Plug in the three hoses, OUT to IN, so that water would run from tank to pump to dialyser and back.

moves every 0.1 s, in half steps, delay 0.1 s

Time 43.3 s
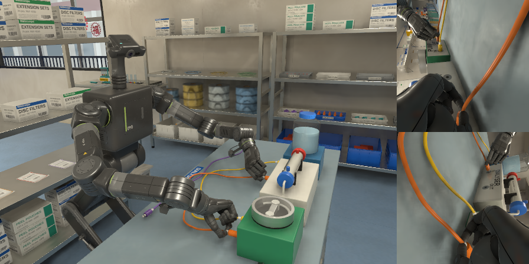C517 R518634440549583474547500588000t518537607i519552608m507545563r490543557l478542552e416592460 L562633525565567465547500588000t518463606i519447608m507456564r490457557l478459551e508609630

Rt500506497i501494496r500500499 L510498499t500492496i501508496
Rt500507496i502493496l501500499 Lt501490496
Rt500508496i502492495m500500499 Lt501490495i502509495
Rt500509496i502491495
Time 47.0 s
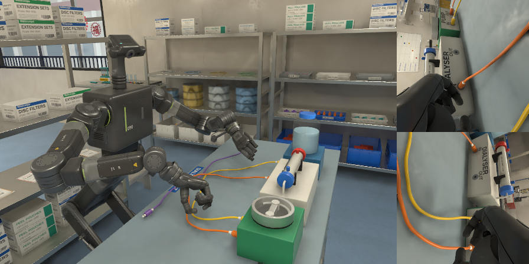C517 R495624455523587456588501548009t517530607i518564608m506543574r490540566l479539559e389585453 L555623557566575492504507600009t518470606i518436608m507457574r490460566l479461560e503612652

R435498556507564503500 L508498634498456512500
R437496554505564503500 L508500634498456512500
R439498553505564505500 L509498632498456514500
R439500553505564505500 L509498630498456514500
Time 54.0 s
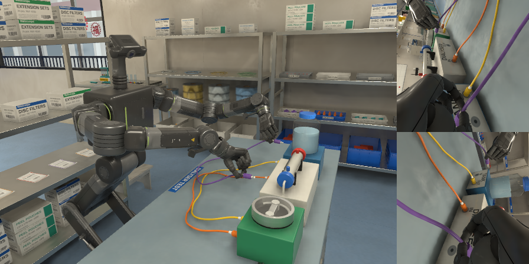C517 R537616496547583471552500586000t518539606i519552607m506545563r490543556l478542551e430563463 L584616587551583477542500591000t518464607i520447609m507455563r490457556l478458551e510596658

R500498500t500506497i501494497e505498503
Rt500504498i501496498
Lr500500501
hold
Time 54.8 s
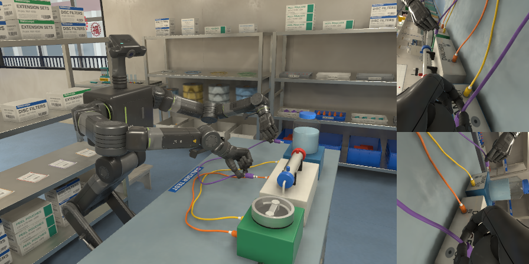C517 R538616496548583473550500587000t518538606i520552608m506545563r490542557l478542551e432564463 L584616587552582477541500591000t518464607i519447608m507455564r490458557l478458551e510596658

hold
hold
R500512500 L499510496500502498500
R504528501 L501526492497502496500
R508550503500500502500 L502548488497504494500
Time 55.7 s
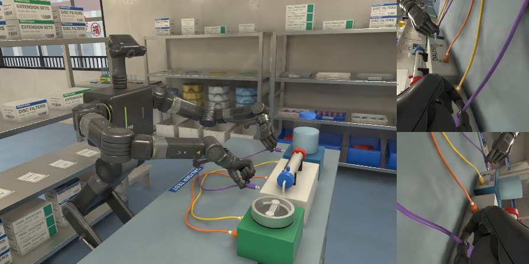C517 R540628497546585474550500587000t518538606i520552608m506545564r490542557l478542552e435571466 L585628584554580472545500589000t518464607i519447608m507455564r490458557l478458551e508602656

R513518494e518512514 L510518488
R507504495500500500500 L507502495500500498500
hold
hold
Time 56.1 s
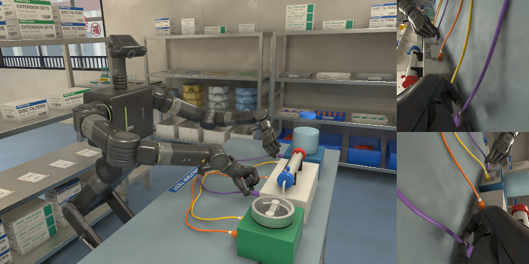C517 R544634496546585474550500587000t518538606i520552608m506545564r490542557l478542552e438575468 L588633582556578471547500589000t518464607i519447608m507455564r490458557l478458551e508604652

hold
hold
hold
hold
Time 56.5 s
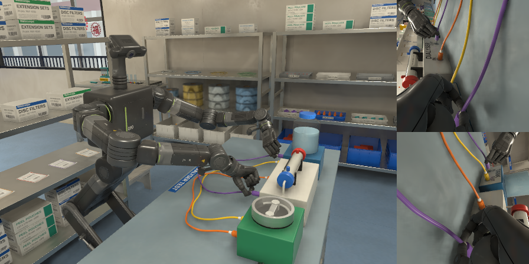C517 R544634496546585474550500587000t518538606i520552608m506545564r490542557l478542552e438574468 L588633582556578471546500589000t518464607i519447608m507455564r490458557l478458551e508603652

R498496498
hold
hold
hold
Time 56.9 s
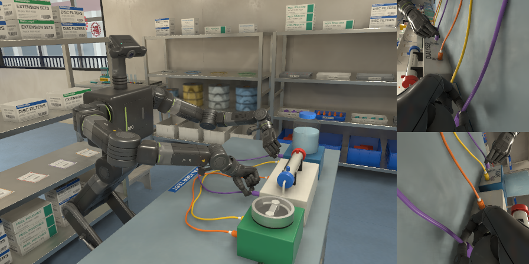C517 R544633496546585474550500587000t518538606i520552608m506545564r490542557l478542552e438574468 L588633582556578471546500589000t518464607i519447608m507455564r490458557l478458551e508603652

hold
hold
hold
R500498500500498500500 L498496500498500498500
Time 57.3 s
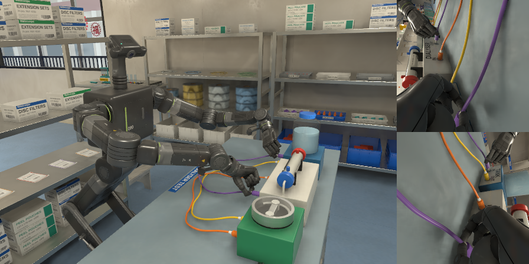C517 R544633496546585474550500587000t518538606i520552608m506545564r490542557l478542552e438574468 L588633582556578471546500589000t518464607i519447608m507455564r490458557l478458551e508603652

R502500500500496502500 L500496500497500496500
R504500499
R504498497 L502498498
R504498497 L503498495
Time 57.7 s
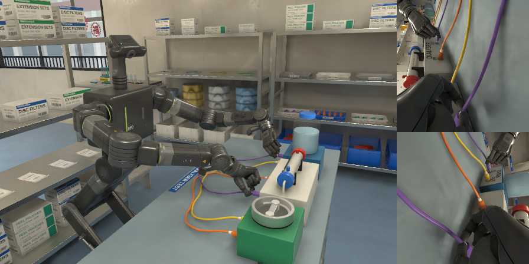C517 R545634496546585475548500588000t518538606i520552608m506545564r490542557l478542552e439575469 L589633582557577470546500589000t518464607i519447608m507455564r490458557l478458551e508604652

R503498495 L505496495
R503498495 L505496495
R505498495 L505496495
R507498495 L507496495i501506497
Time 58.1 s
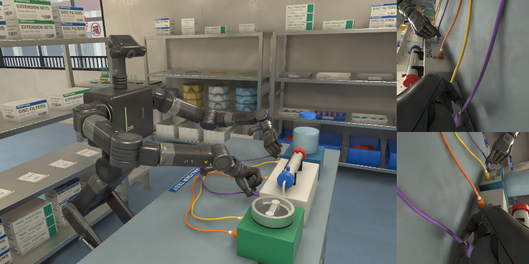C517 R546634495546585475548500588000t518538606i520552608m506545564r490542557l478542552e440576470 L590633581557577470546500589000t518464607i519447608m507455564r490458557l478458551e509603651

R509498495i501495497 L507496493t500493497i501507496m500500499r500499499
Rt500506497i501494497m500500499r500501499l501500499 L507498493
R505496495t500507497i501493496 Lt500491496i502508495
Rt500508497i501492496 Li502509495
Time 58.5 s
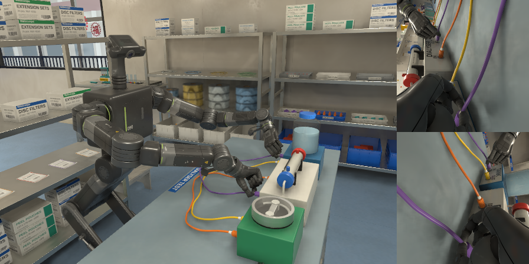C517 R546634495545585475548500588000t519538606i520552607m506545564r490543557l478542552e441577471 L590633581557577470546500589000t518464606i519447608m507455563r490457556l478458551e510603649

Rt500509496i501491495 Lt501490495i502510494
Rt500510496 Lt500490495
hold
R505494493 L504498497
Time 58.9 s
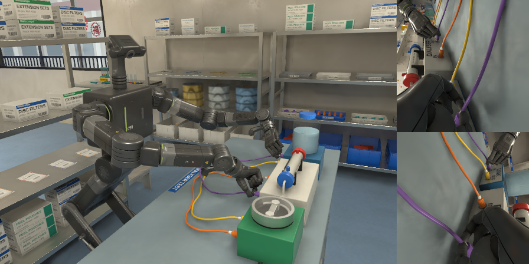C517 R546634495545585475548500588000t519538606i519551607m506545563r490543556l478542551e441577471 L591633581557577470546500589000t518464606i519447608m507455563r490457556l478458551e510603649

R509496491 L505498495
R513496490 L509498493
R513500490 L511498492
R514498488 L513496492
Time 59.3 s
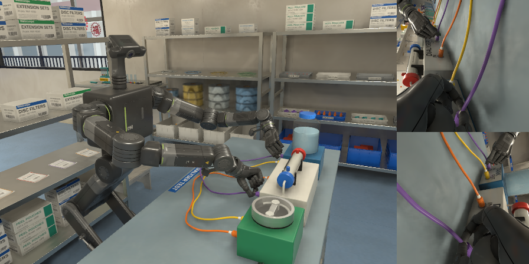C517 R547634495545586475548500588000t519539606i519551607m506545563r490543556l478542551e442577472 L591633581557577470546500589000t518464606i519448607m507455563r490457556l478458551e510602648

R516498486 L515498490
R518498483 L516500487
R519498481t500509496 L518500485
R521500481 L520500485
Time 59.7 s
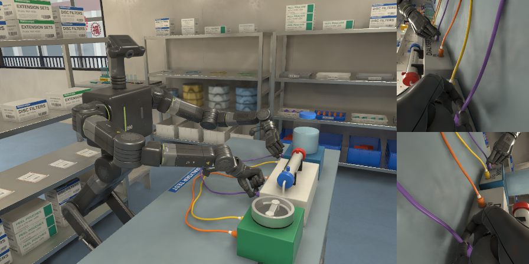C517 R548634495545586475548500588000t519539605i519551607m506545563r490543556l478542551e443578473 L592633581557577470546500589000t519464605i519448607m507455563r490457556l478458551e511602646

L522500485
R519498481 L520500485
hold
hold
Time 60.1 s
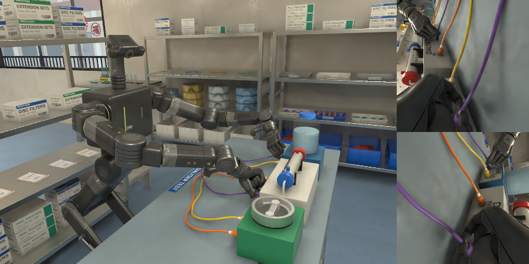C517 R549634494546585475548500588000t519539605i519551606m506545563r490543556l478542551e443579474 L593634580556577470547500589000t519464604i519448606m507455563r490457556l478458551e511601645

hold
hold
hold
hold
L516498487
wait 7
R508498489 L511498490
R505498493500500500500 L505498493i502509497
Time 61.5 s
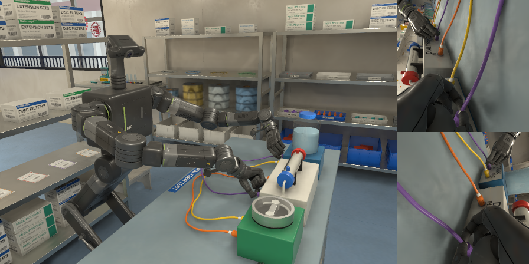C517 R549634494546585475548500588000t519539605i519551606m506545563r490543556l478542551e443579474 L593634580557577470547500589000t519464604i519448606m507455563r490457556l478458551e511601645

R502498498t499504498i500497498m500500502r500499502l500499501 L503498495t500494499i501504498m500500502r500501502l500500501
R500498498t499497500i499506500m500499507r500499503l501498505 L500496498t499501501i499495501m499501507r500501503l501503503
R498498498t499491503i499512501r500498508l500499505 L500496498t499505502i499489501r500502508l501502507
R496492499t499491502i498513501m500499509r500498507l501498507 L498492498t499507502i498488501m500501509r500502507
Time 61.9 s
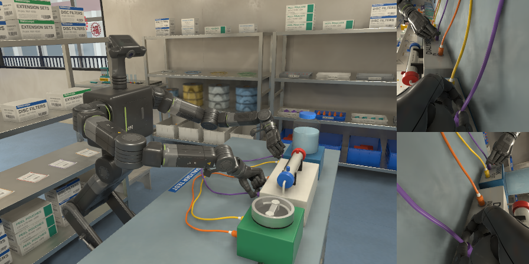C517 R549634494545585475548500588000t519538604i519554606m506544567r490542558l479540554e443578473 L593633580557577470546500589000t519464605i519446607m506456567r490458559l479460553e511602646

R492478503t499491502 L492478499t498507503i499491501m500500505l500500504
R485460506t499497500i499503501r500499503e490470487 L484458504t498505501i499497500m500500503r500501503l500500502
R470434513l500500501e480450477 L472434514m500499501
R459414520t500501500i500499500 L459416520t500499500m500500501l500500501
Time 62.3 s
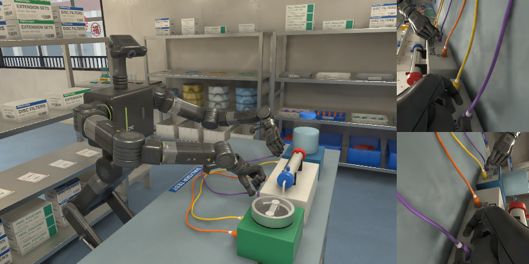C517 R547629495545586475548500588011t518529607i517565608m506543574r490540565l479539559e441575471 L591629580557577470546500589011t517472607i518435608m506457573r490460565l479461559e511601648

R453408523 L453410523t500498500
R455412521 L455412521
R464430515 L464430517500500502500
R475452512 L475450510e501480520
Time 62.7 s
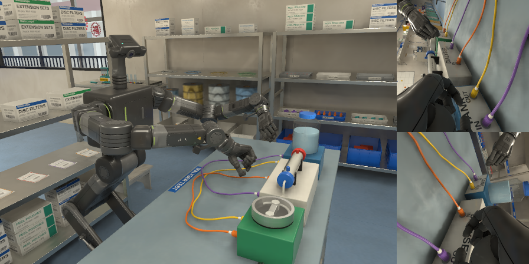C517 R539612499546585475548500588009t518529607i518564608m506543574r490540566l479539559e435564465 L583612585557576470546500589009t517470607i518435608m506457574r490460566l478461559e509598658

R486476504 L486472504
hold
hold
hold
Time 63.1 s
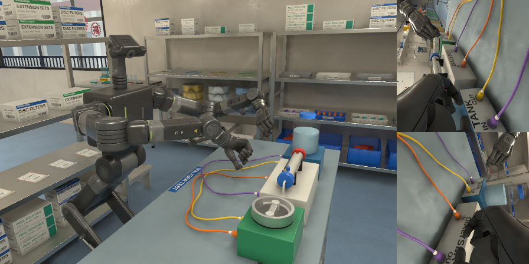C517 R537608500545585475548500588009t518529607i518564608m506543574r490540566l479539559e433561464 L581607586557577470546500589009t517470607i518435608m506457574r490460566l478461559e509596661

hold
hold
hold
hold
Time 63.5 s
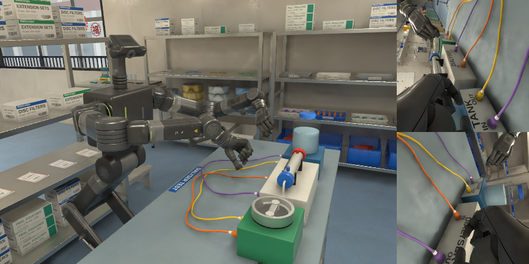C517 R537608500545586475548500588009t518529607i518564608m506543574r490540566l479539559e433561464 L581607586556577470546500589009t517470607i518435608m506457574r490460566l478461559e509596661

hold
hold
hold
hold
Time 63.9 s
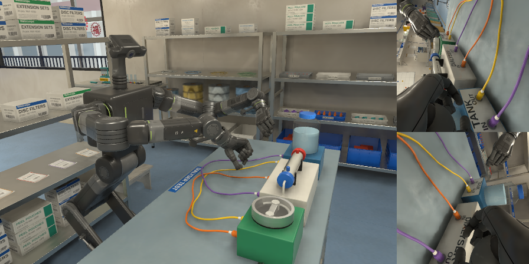C517 R537608500545586475548500588009t518529607i518564608m506543574r490540566l479539559e433561464 L581607586556577470546500589009t517470607i518435608m506457574r490460566l478461559e509596661

done
